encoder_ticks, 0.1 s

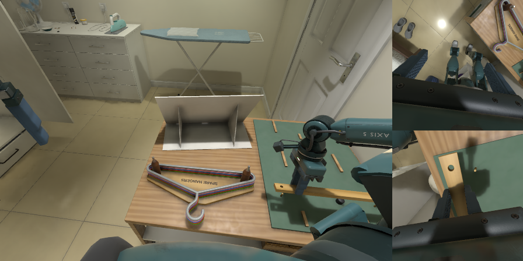R joints 83 95 -115 111 -90 71 -45, 242 -445 120, -23 13 -96, 83 -49 -26, 27. L joints 122 44 -96 111 118 -97 67, 380 165 445, 0 0 -100, 0 -100 0, 110. Torso joints 465. Base. Head -24 43. Camera 105 -34 638, 67 -30 -68, -41 -91 0
2998,3129,735,3316,1021,2855,1539,27,3441,2553,958,3312,3387,939,2815,110,465,0,0,2048,1774,2538

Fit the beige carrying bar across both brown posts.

3017,3088,779,3367,1017,2896,1631,0,3441,2554,958,3312,3387,939,2815,110,465,0,0,2048,1776,2538
